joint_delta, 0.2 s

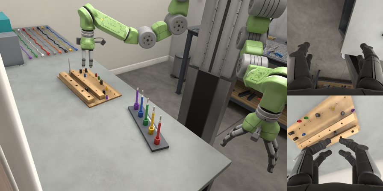R joints 37 -2 53 66 121 147 28, 447 -473 187, 7 -4 -100, 57 82 1, 20, tips 19 -18 147, 18 18 147, -18 17 146, -18 -18 146. L joints 26 -16 71 56 122 145 -174, 452 376 177, 0 0 -100, 0 -100 0, 126, tips 18 74 147, 18 -74 147, -18 -74 147, -18 74 147. Torso joints 842. Base. Camera 1054 394 670, -67 -51 -54, -65 76 8

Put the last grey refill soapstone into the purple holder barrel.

R553551424529571408548499t500500500i500500500m500500500r500500500 L500500500500499500500500 B500500500
